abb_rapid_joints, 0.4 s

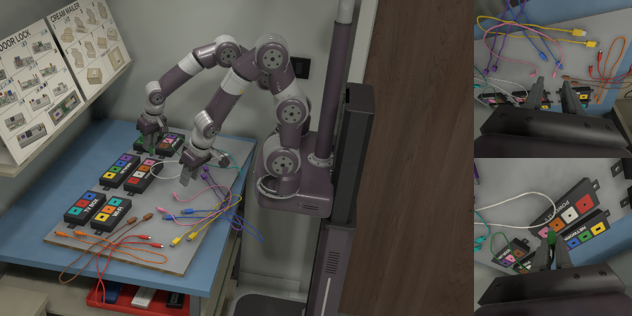R joints -21 44 5 81 -13 44 64, 553 -40 145, 17 -11 -98, 56 83 1, 15. L joints 10 -3 14 140 36 18 -69, 338 198 191, 27 -14 -95, 43 90 -1, 36. Torso joints 752. Base. Camera -19 1512 1074, 14 -85 -51, -98 -19 6
T_ROB_R: MoveAbsJ [-20.8,44.1,4.6,80.5,-13.3,44.4,64.1], vmax, fine, tool0;
T_ROB_R: g_MoveTo 15.0;
T_ROB_L: MoveAbsJ [10.2,-3.0,14.1,139.6,36.0,18.2,-69.1], vmax, fine, tool0;
T_ROB_L: g_MoveTo 35.7;
Set_torso [752.1];
Set_base [0.0,0.0,0.0];

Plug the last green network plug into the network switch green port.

T_ROB_R: MoveAbsJ [-21.8,50.9,2.7,71.6,-21.5,40.0,55.9], vmax, fine, tool0;
T_ROB_R: g_MoveTo 9.9;
T_ROB_L: MoveAbsJ [13.9,-2.9,11.6,139.7,19.8,18.3,-40.7], vmax, fine, tool0;
Set_base [0.1,0.0,0.0];
